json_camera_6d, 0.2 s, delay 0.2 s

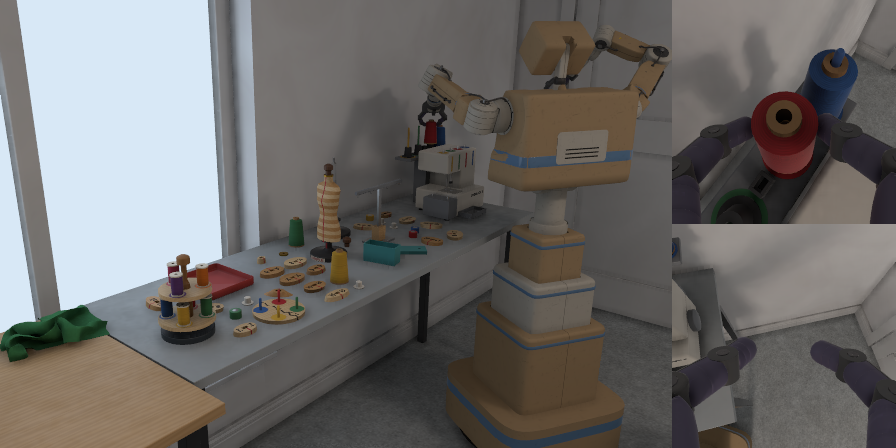R 877 -547 2568, -39 50 77, 83 -16 53, 37, tips 0 -27 146, 0 26 146. L 402 -424 2649, 5 46 89, 100 2 -6, 38, tips 0 28 145, 0 -27 146. Base. Camera 721, 0 -95 -30
{"right": {"position": [0.877, -0.547, 2.568], "rotation": [-0.394, -0.848, 0.354, 0.830, -0.163, 0.534], "gripper": 0.037, "thumb": [0.000, -0.027, 0.146], "index": [0.000, 0.026, 0.146]}, "left": {"position": [0.402, -0.424, 2.649], "rotation": [0.045, -0.886, 0.461, 0.998, 0.019, -0.063], "gripper": 0.038, "thumb": [0.000, 0.028, 0.145], "index": [0.000, -0.027, 0.146]}, "base": [0.000, 0.000, 0.000]}

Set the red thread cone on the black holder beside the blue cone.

{"right": {"position": [0.877, -0.547, 2.568], "rotation": [-0.395, -0.848, 0.354, 0.830, -0.164, 0.533], "gripper": 0.037, "thumb": [0.000, -0.028, 0.146], "index": [0.000, 0.026, 0.147]}, "left": {"position": [0.403, -0.392, 2.658], "rotation": [0.045, -0.886, 0.461, 0.998, 0.018, -0.064], "gripper": 0.024, "thumb": [0.000, 0.006, 0.138], "index": [0.000, 0.005, 0.133]}, "base": [0.000, 0.000, 0.000]}
